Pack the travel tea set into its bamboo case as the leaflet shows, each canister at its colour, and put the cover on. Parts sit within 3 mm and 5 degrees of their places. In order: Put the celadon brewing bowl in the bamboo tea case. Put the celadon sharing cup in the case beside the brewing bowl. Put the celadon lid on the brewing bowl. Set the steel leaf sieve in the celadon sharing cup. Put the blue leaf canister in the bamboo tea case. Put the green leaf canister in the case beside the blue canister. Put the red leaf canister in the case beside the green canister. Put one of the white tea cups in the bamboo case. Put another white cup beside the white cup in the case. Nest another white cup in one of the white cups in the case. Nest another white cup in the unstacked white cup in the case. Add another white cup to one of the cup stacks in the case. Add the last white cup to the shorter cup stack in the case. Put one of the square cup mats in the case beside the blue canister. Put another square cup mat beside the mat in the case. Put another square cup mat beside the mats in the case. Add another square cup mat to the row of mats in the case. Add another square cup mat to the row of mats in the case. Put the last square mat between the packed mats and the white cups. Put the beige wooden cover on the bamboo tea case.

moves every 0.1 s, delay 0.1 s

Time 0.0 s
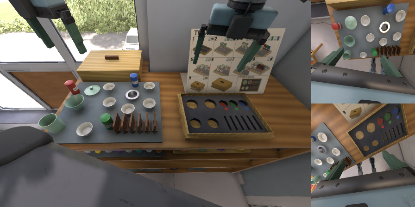C551 R539547325500600500596500471110e588506267 L429542336500600500595500470110e377497280 E518551

hold
B500501501
B500505504
B500509508
B501514511
B501518515
B501522518
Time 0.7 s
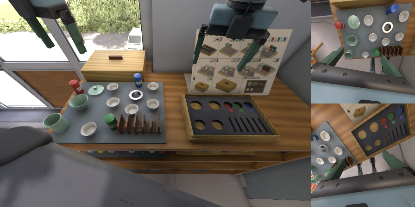C551 R539547325500600500596501471110e587506268 L428542336500600500595500470110e375497280 E518551

B500526521
B500529524
B500532526
B501534528
B501536529
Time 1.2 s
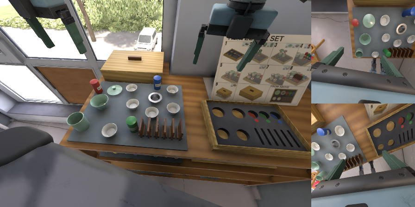C551 R539547325500600500596500471110e586506268 L428542336500600500595500470110e374497279 E518551

B501537531
B500538531
B500538531
B500537531
B501536530
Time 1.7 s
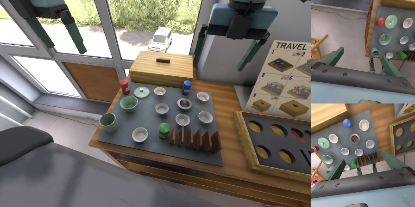C551 R539547325500600500596500471110e586506268 L429542336500600500595500470110e374497279 E518551

B501534528
B501531526
B500529524
B500526522
B500522519
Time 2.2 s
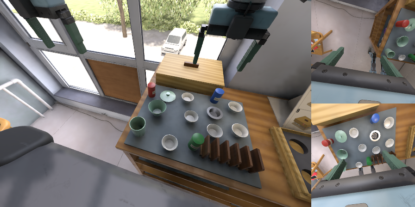C551 R539547325500600500596500471110e587506268 L429542336500600500595500470110e375497279 E518551

B501518515
B501514511
B500510508
B500505504
hold
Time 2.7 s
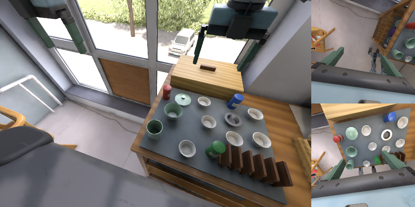C551 R539547325500600500596500471110e588506266 L429543336500600500595500470110e377497280 E518551

hold
hold
hold
hold
E492500
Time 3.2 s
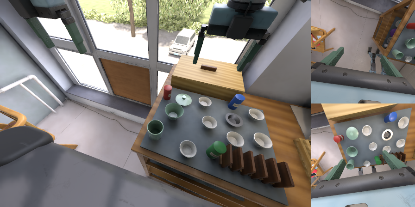C551 R539547325500600500596500471110e588506267 L429542336500600500595500470110e377497280 E518551

E469500
E436500
E403500
E379500
E371500
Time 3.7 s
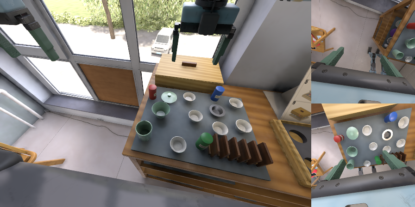C551 R511547333500600500600500499110e575506291 L402542313500600500600500498110e369497245 E501551

E381500
E407500
E443500
hold
hold
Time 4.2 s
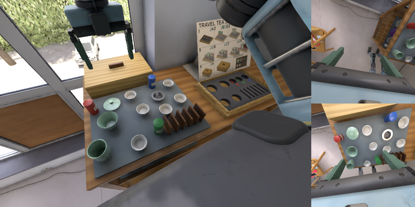C551 R459547327500600500587500549110e535506322 L375542255500600500587500549110e380497178 E471551

hold
hold
hold
hold
R497510495500502500500
R493522490500504500500
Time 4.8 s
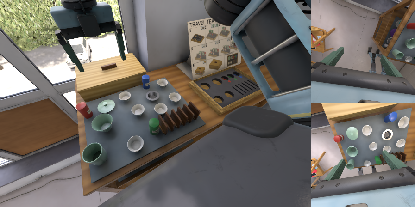C551 R456549325499600500587501550110e533507323 L374542252500600500586500550110e381497176 E470551

R489534485500508500500
R487540481500511500486
R486544479500513500500
R486545479500513500500e484513499
R485545478500513500500e483514498
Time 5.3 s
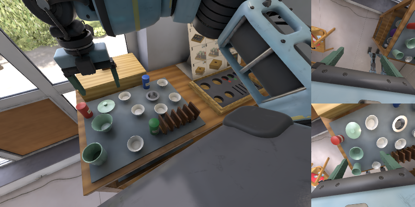C551 R450570316500600500595500531096e527514324 L374542252500600500586500550110e381497176 E470551

R486543479500513500500e482514497
R487540481500511500500
R489533485500509500500
R493522489500506501500
R496513493
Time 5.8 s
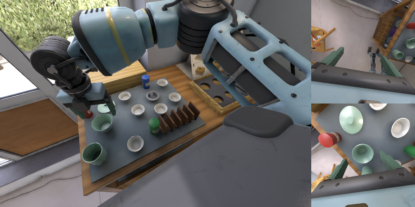C551 R444589306500600500599500513096e518522322 L374542252500600500586500550110e381497176 E470551

R498507497
hold
hold
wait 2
R501507501
R502514502499500499500
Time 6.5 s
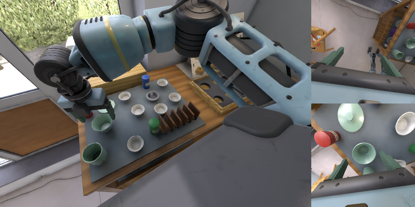C551 R443591306500600500599500513096e518523323 L374542252500600500586500550110e381497176 E470551

R502518502
R501517501
R501516500
R500513500
R500507500
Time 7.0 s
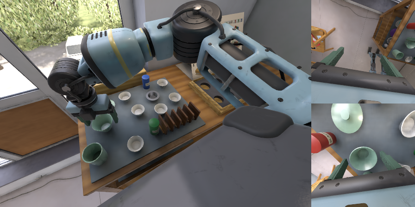C551 R444600306501600499599500513096e517528323 L374542252500600500586500550110e381497176 E470551

hold
hold
R500500500500500500460
R500500500500500500460
R500500500500500500460
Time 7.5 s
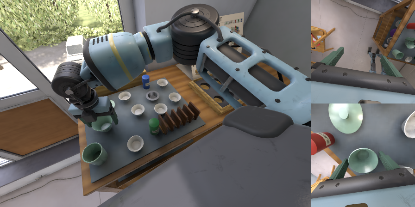C551 R444602306501600499599500513076e517528323 L374542252500600500586500550110e381497176 E470551

R500500500500500500460
R500498500500500500490
R501489500500500500490
R504478502500500500490
R517472509500502500500e518481505
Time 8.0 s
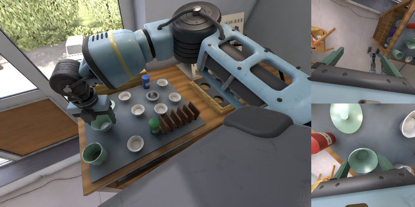C551 R444597307500600500599500513075e518526324 L374542252500600500586500550110e381497176 E470551

R531474516500504500500e533481511
R541483521500505500500e543486514
R546492523500506500500e548491514
R548498524500506499500e547496512
R547498524500506499500e547497509
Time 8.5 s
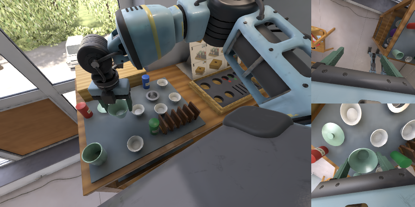C551 R466589318500600500600500503075e541519330 L374542252500600500586500550110e381497176 E470551

R547500523500506500500e549501507
R547500523500506500500e550502504
R547500524500506499500e549503501
R547500524500506499500e547504498
R547500523500506500500e546505495
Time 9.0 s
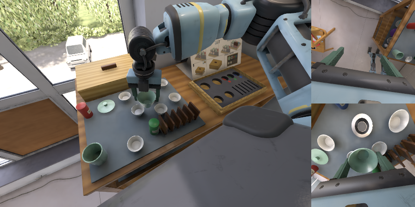C551 R491589331500600500600500492075e568521332 L374543252500600500586500550110e381497176 E470551

R547499523500506500500e546505492
R547499523500506499500e543506490
R547499524500506499500e542508488
R546500524500506500500e539511487
R547500524500506500500e538511485
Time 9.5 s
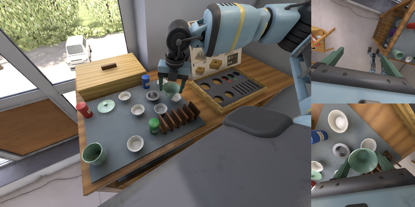C551 R517589344500600500598500481075e592525327 L374542252500600500586500550110e381497176 E470551

R548500524500506500500e534510484
R547500523500506499500
R546500523501506499500
R547499524501506499500
R548499524500506500500
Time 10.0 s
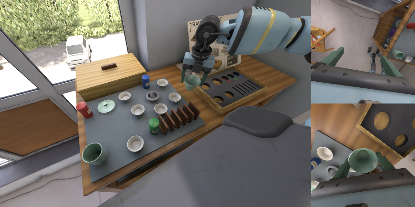C551 R542589358500600500595500470075e609531318 L374542252500600500586500550110e381497176 E470551

R546500524500506500500
R541504521500506499500
R533508517500505499500
R522511510e506503494
R510511505e503500497
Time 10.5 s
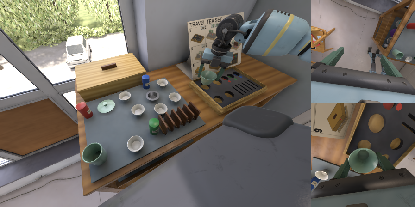C551 R562592368500600499592500461075e616536312 L374542252500600500586500550110e381497176 E470551

R503506502
R501503500
R500501500
hold
hold
R500502502
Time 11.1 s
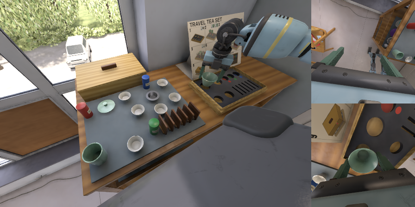C551 R563594368500600500592500461075e616536312 L374542252500600500586500550110e381497176 E470551

R501506503
R501509503
R500510501
R500510500
R500510500
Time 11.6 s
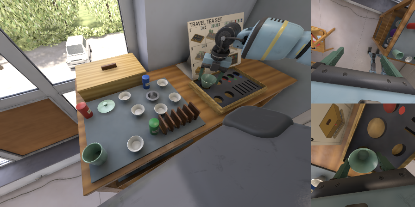C551 R563598369500600500592500461075e615537313 L374542252500600500586500550110e381497176 E470551

R500509500
R500508499
R500505500
R500502500
hold
